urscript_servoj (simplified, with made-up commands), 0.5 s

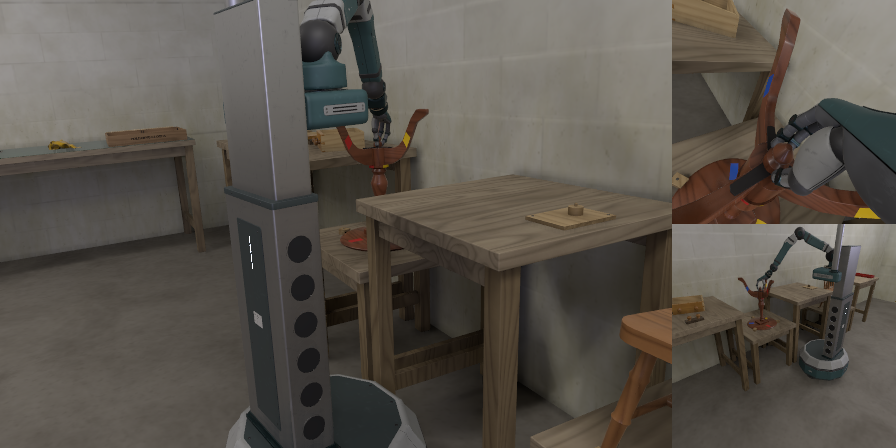R joints -38 55 92 -7 23, 557 426 929, -8 24 -97, 94 35 1, 20, tips 6 30 123, 25 63 125, 6 66 125. Torso joints 754. Base. Camera -637 -1131 1154, 52 81 -26, 83 -55 -6
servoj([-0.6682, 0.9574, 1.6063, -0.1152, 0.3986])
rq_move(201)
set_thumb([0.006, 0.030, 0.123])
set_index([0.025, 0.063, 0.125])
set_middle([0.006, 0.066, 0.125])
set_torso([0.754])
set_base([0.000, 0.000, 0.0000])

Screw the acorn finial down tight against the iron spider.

servoj([-0.6559, 0.9579, 1.6674, -0.2368, 0.6232])
rq_move(239)
set_thumb([0.028, 0.060, 0.110])
set_index([0.021, 0.048, 0.119])
set_middle([0.005, 0.051, 0.119])
